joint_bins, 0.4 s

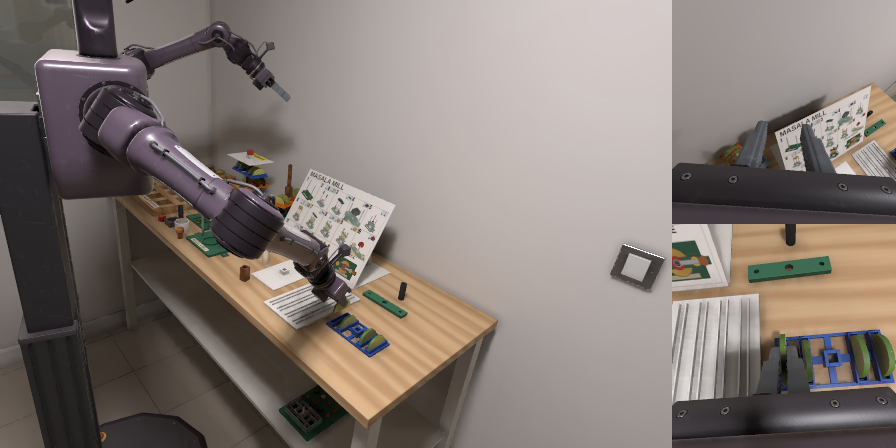R joints 57 55 -95 92 -16 -25 91, 573 -230 74, 60 16 -79, 26 -96 0, 6. L joints 109 76 -83 97 -63 3 98, 619 365 525, 75 -23 -62, -30 -96 0, 37. Torso joints 929. Base. Camera 49 -1041 721, 47 79 -40, 88 -47 10

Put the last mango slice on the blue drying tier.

127 127 127 126 131 129 126 17 128 128 128 128 128 128 128 86 128 128 128 128
